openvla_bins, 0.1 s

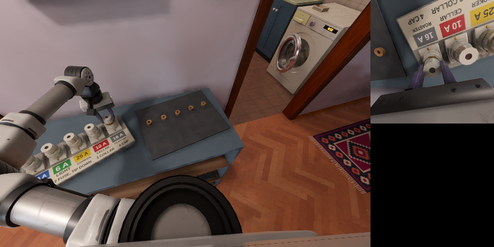R -355 -24 677, 0 60 80, -87 40 -30, 39. Base. Camera 1423, 0 -60 -80

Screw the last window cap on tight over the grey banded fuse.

128 128 128 128 134 136 124 128 128 128
